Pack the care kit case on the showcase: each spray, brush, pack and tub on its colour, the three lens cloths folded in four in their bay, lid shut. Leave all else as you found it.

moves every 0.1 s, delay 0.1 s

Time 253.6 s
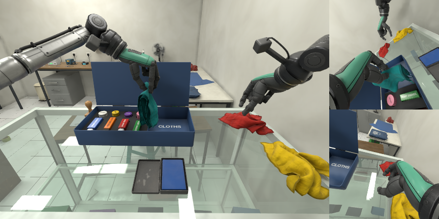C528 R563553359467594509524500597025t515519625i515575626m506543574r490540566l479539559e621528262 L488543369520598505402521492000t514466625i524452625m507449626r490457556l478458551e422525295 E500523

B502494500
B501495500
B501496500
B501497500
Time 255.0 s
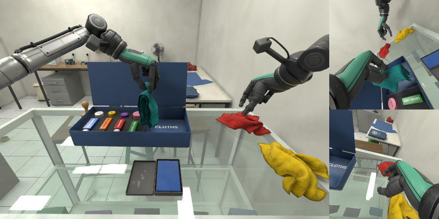C528 R563553359467594509524500597025t515519625i515575626m506543574r490540566l479539559e621528262 L488543369520598505402521492000t514466625i524452625m507449626r490457556l478458551e423525295 E500523

hold
hold
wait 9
L502501501
L505502502
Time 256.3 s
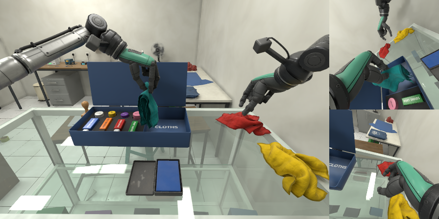C528 R563553359467594509524500597025t515519625i515575626m506543574r490540566l479539559e621528262 L488543369520598505403521492000t514466625i524452625m507449626r490457556l478458551e423525295 E500523

L509504502500501499500
L511505503
L513507505
L516508506500501499500
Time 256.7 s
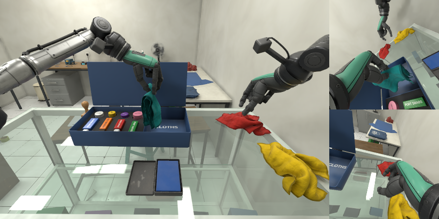C528 R563553359467594509524500597025t515519625i515575626m506543574r490540566l479539559e621528262 L491545370521598505403522493000t514466625i524452625m507449626r490457556l478458551e427526296 E500523

L517509507500501498500
L518508507
L518508506501501498500
L518508506
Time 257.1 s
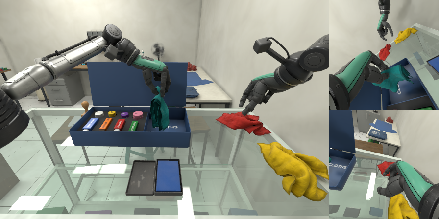C528 R563553359467594509524500597025t515519625i515575626m506543574r490540566l479539559e621528262 L499548373523597505403523494000t514466625i524452625m507449626r490457556l478458551e435528298 E500523

L517509506500501499500
L516510506
L516512506500500499500
L515512506
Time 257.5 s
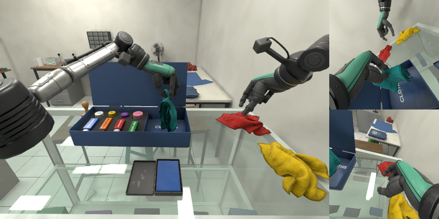C528 R563553359467594509524500597025t515519625i515575626m506543574r490540566l479539559e621528262 L506553376525597504403525495000t514466625i524452625m507449626r490457556l478458551e445529300 E500523

L514513505
L513514504
L508515504501500499500
L502515504
